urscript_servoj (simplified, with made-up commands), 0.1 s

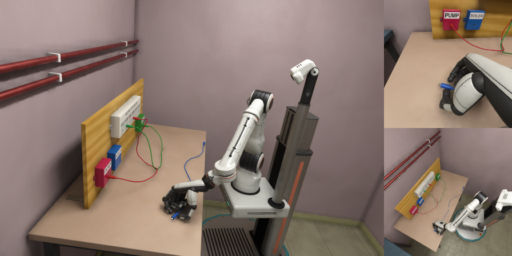R joints -51 4 126 -79 47 139, 511 346 -2, 32 40 -86, 77 -64 -1, 13, tips 24 42 154, 25 91 156, 9 62 106, -14 57 94, -30 56 85. Torso joints 310. Base. Camera 655 1225 757, -18 -91 -37, -98 15 12
servoj([-0.8876, 0.0759, 2.2027, -1.3753, 0.8246, 2.4204])
rq_move(231)
set_thumb([0.024, 0.042, 0.154])
set_index([0.025, 0.091, 0.156])
set_middle([0.009, 0.062, 0.106])
set_ring([-0.014, 0.057, 0.094])
set_little([-0.030, 0.056, 0.085])
set_torso([0.310])
set_base([0.000, 0.000, 0.0000])

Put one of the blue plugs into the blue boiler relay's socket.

servoj([-0.8880, 0.0798, 2.2045, -1.3755, 0.8212, 2.4245])
rq_move(244)
set_thumb([0.024, 0.047, 0.155])
set_index([0.025, 0.087, 0.157])
set_middle([0.008, 0.062, 0.106])
set_base([0.000, 0.000, -0.0001])
